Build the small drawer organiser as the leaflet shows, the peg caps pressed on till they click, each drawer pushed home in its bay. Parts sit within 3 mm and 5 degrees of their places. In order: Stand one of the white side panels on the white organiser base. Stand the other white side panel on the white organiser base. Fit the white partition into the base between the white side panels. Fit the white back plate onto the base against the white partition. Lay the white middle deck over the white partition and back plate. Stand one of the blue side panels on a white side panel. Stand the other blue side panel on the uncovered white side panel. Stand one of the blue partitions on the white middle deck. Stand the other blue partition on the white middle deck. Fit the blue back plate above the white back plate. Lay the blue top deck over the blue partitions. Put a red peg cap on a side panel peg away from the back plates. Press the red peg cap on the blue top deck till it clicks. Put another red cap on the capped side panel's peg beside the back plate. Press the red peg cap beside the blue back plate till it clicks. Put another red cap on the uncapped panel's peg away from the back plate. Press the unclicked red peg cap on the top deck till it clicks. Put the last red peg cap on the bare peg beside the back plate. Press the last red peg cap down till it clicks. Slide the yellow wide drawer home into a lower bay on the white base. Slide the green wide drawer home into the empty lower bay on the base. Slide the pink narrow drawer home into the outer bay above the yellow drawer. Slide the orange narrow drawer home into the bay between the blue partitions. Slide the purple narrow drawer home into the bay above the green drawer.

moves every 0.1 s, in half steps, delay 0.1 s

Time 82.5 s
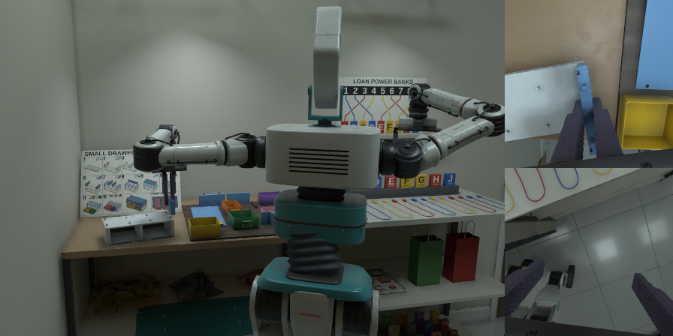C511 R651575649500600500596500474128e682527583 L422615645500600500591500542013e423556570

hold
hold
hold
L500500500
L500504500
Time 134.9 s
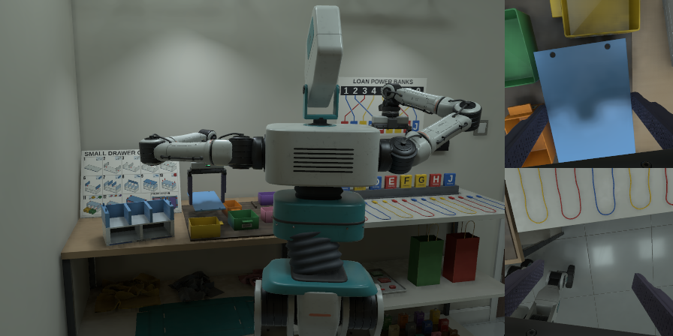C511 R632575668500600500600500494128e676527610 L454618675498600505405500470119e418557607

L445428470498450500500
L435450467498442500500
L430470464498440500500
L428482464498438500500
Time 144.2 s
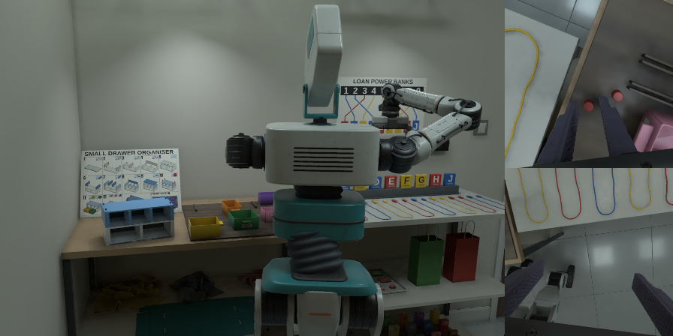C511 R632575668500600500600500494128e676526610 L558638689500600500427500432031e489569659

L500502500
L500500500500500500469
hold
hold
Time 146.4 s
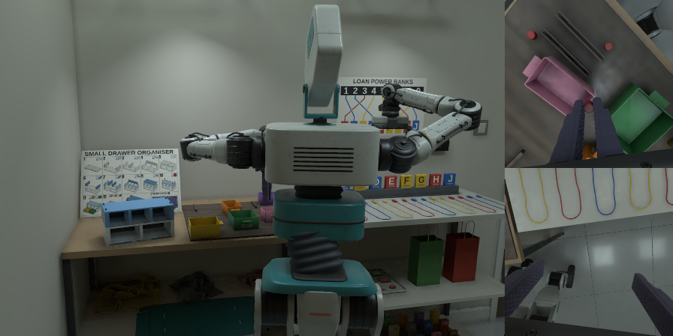C511 R632575668500600500600500494128e676526610 L513616672500600501461501408014e443560644

L402486460498472502500
L404486461498474502500
L404486461500474502500
L402486460500474502500
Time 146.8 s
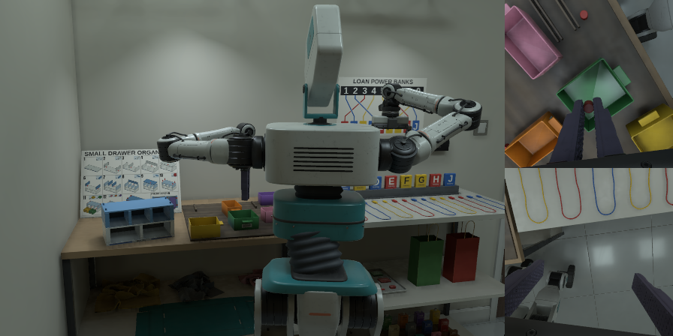C511 R632575668500600500600500494128e676526610 L489613662501600500483500401014e423557620

L402484460498474502500
L404484461498474500500
L404486463500474500500
L404486461500474502500
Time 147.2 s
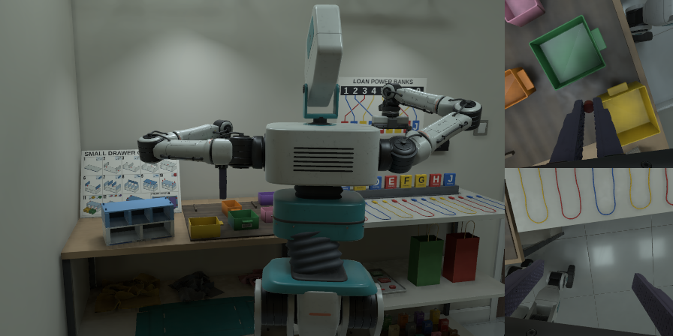C511 R632575668500600500600500494128e676526610 L467609654501600500503500400014e415553597

L406486463500474502500e490490406
L408486463500474502500e496496413
L410488464498476502500
L412490464498476502500
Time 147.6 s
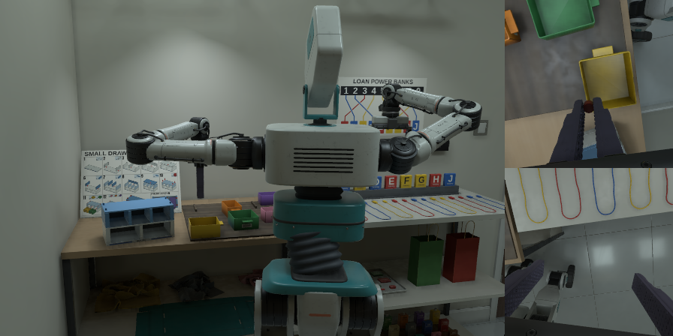C511 R632575668500600500600500494128e676526610 L447606645500600500523500403014e414552577

L414492465500476502500
L419494468500478500500
L440502477500484500500
L460508485500490502500
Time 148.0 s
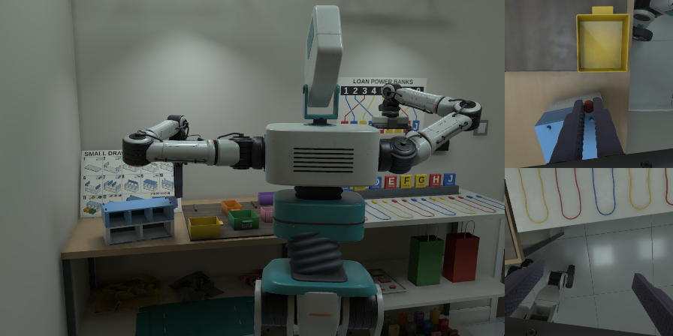C511 R632575668500600500600500494128e676526610 L429605638501600500539499408014e416550565

L481504492
L495500497
L500500500
hold
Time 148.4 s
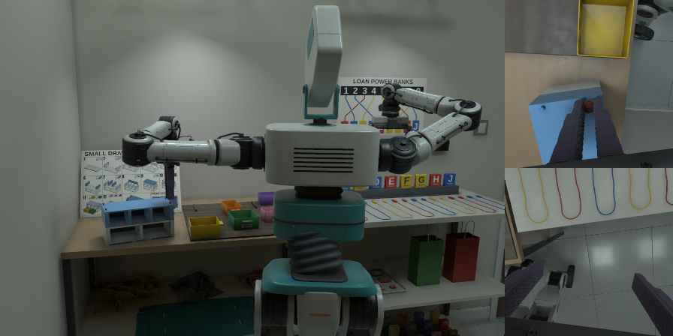C511 R632575668500600500600500494128e676526610 L425606637500600500541500409014e417550563

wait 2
L500506500
L500512502502500498500
L500514502
L500514500
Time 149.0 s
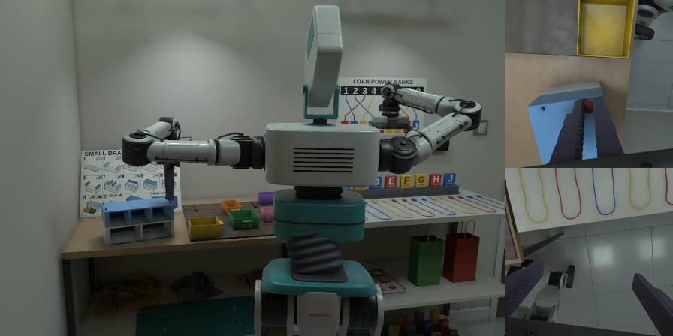C511 R632575668500600500600500494128e676526610 L425607637501600501541500409014e417550562

L500512498
L500512500
L498506500
hold
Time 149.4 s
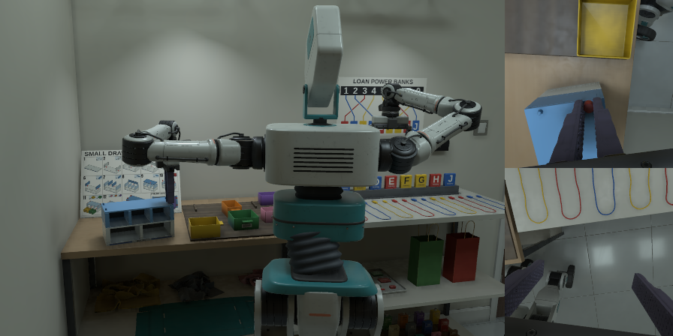C511 R632575668500600500600500494128e676526610 L425609637501600501541500409014e417549562

hold
L500504500500500500510
L500504500500500500507
hold
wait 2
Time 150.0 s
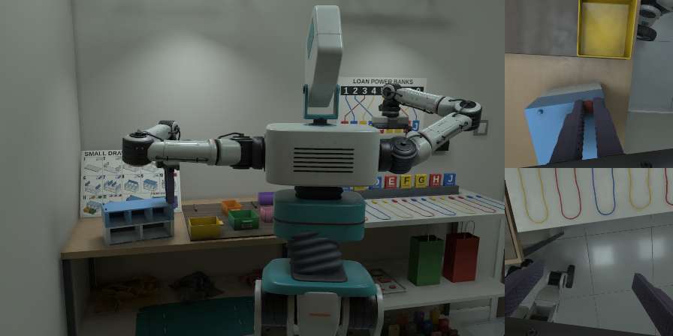C511 R632575668500600500600500494128e676526610 L425610637501600501541501409023e417550562

hold
L500498500
L500488500
L500478502
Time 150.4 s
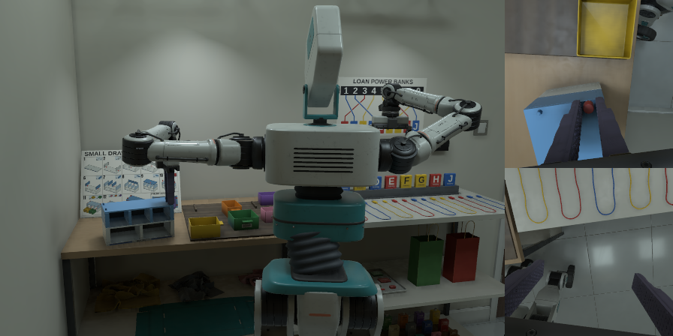C511 R632575668500600500600500494128e676526610 L425609637501600501541501409021e417549562

L496478507
L493486513e495508521
L492498517
L494508517
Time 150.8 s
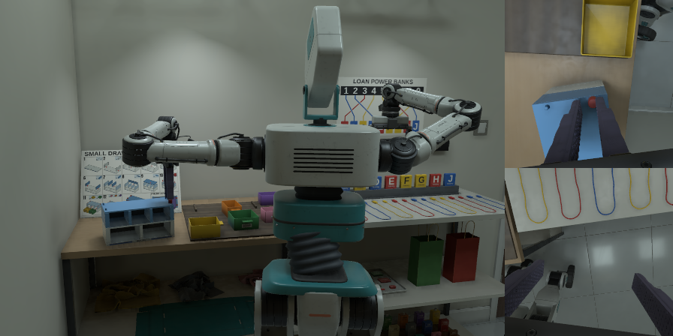C511 R632575668500600500600500494128e676526610 L424606639501600501541501409021e416551565

L496518509
L498524502
L498528500
L498534500
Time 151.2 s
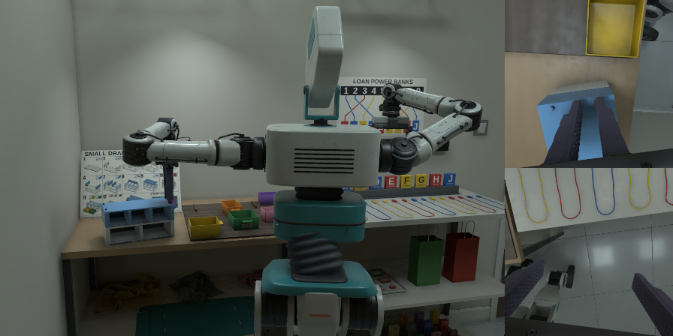C511 R632575667500600500600500494128e676526610 L423607640501600501541501409021e416550566

hold
L498534500
hold
hold
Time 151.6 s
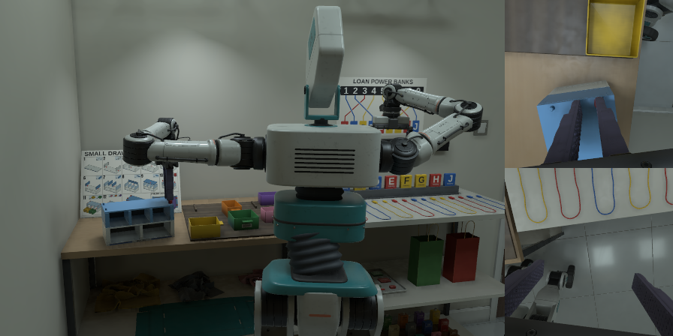C511 R632575667500600500600500494128e676526610 L424607640501600501541501409021e416550566

L498518500
L500502502
L509488516500500502500
L523478534502502502500
L539488558502504500500
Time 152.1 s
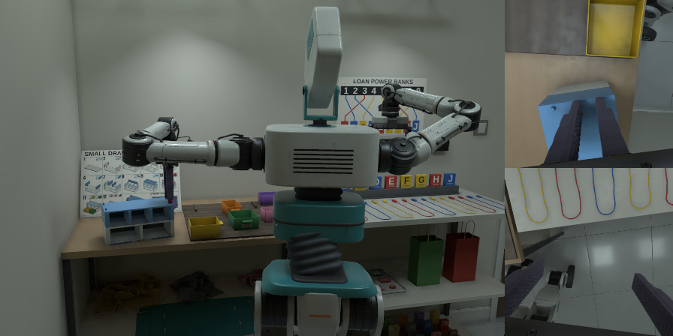C511 R632575668500600500600500494128e676526610 L425606643500600500541500409021e415551571

L553508577500504500500
L559518587500506500500
L558520589500506500500
L559520587502506500500
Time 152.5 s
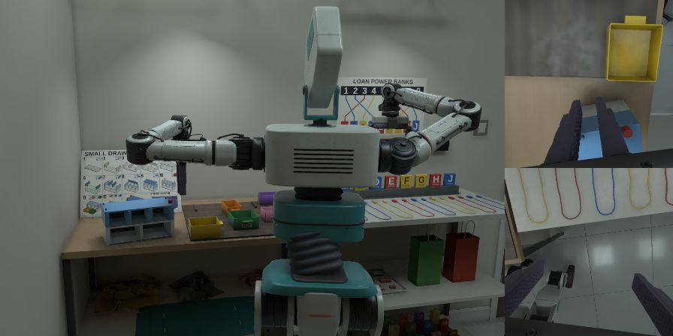C511 R632575668500600500600500494128e676526610 L436607659500600500537500407021e414554592

L559520587502506500500e516512596
L558520589502506500500e524510595
L558520589502506500500e532508595
L559520587502508500500
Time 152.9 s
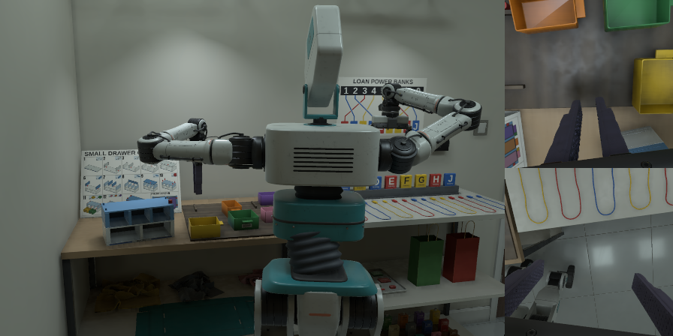C511 R632575668500600500600500494128e676526610 L448611676500600500534500406021e418556608

L559518587502508500500
L559520587500506500500
L558520589500506500500
L558520589502506500500
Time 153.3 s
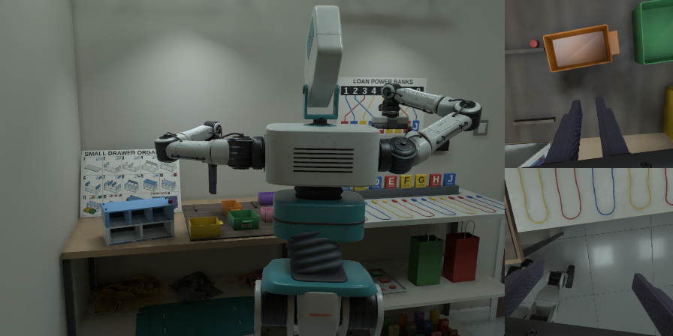C511 R632575668500600500600500494128e676526610 L463616697500600499528499404021e432559633

L557520586504506501500
L557520586502506500500
L554522581502506500500
L539526558
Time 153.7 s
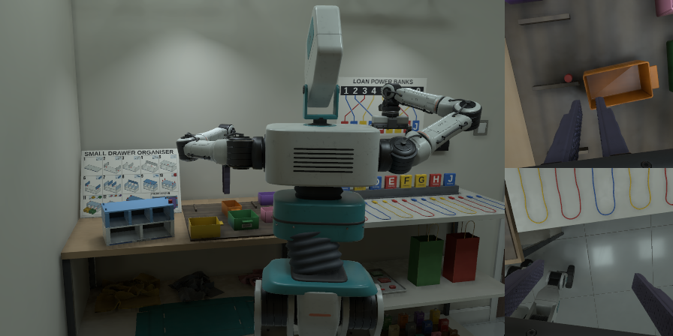C511 R632575668500600500600500494128e676526610 L476620716500600499524499403021e450560649

L519526533
L505516513502502498500
hold
L500500502
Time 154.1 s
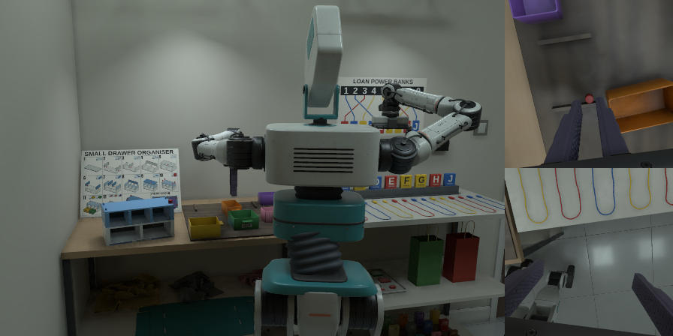C511 R632575668500600500600500494128e676526610 L480624722500600500522499402021e455561651

hold
hold
L500514498
L498530498
L498542498
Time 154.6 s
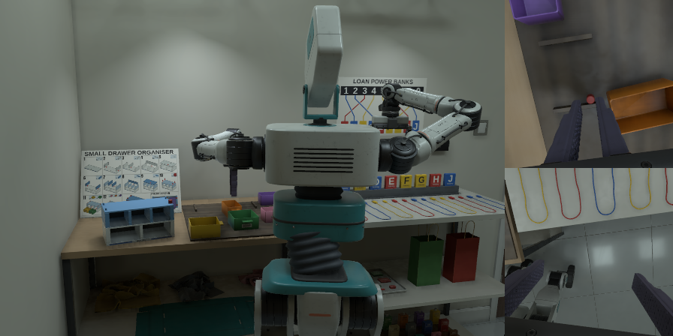C511 R632575668500600500600500494128e676526610 L480626722500600500522500402021e455562651

L498544500
L500544500
L500540500
L500528500
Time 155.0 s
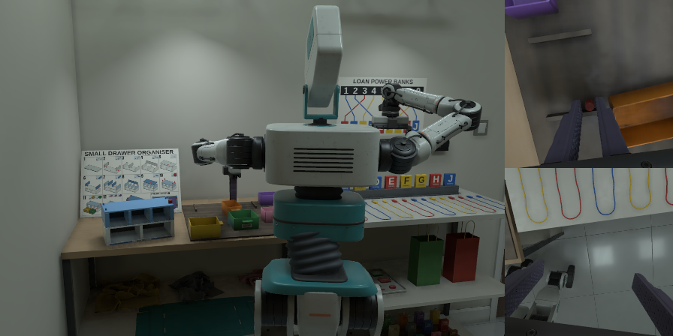C511 R632575668500600500600500494128e676526610 L480636722500600500522500402021e456567651

L500514500
L502506500
hold
hold
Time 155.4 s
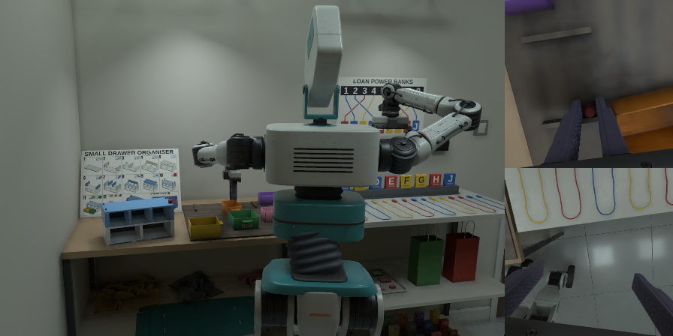C511 R632575668500600500600500494128e676526610 L480639722500600500522500402021e456567651

L500500500500500500479
hold
hold
hold
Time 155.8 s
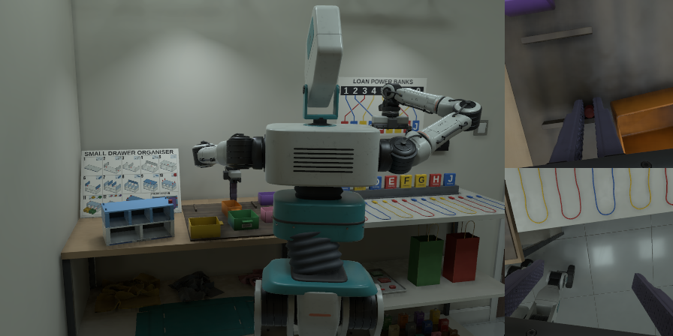C511 R632575668500600500600500494128e676526610 L480639722500600500522500402014e456567651

L500498500
L498484500
L498466498
L493442492500498500500
L483426482500494500500
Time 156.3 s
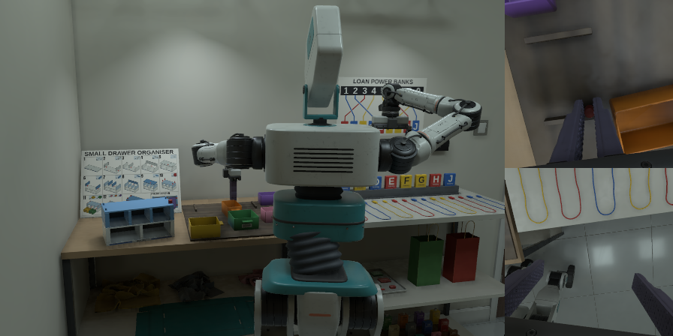C511 R632575668500600500600500494128e676526610 L479634722500600500522500402014e454564650

L465424462500490500500
L452434447500488500500
L443450434498486500500
L438462427496484499500
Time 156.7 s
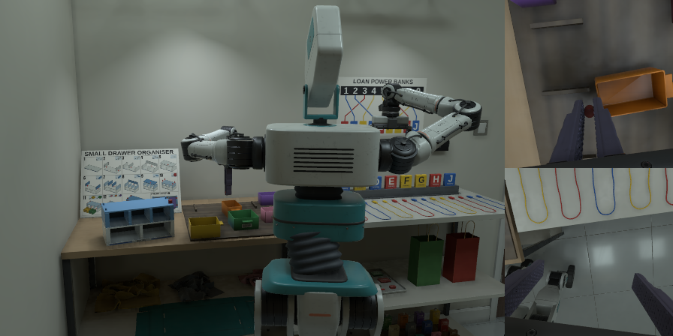C511 R632575668500600500600500494128e676526610 L471618713500600501530501404014e441559642

L435474424498482500500
L433480424498482500500
L431484423498482500500
L433482424498482500500
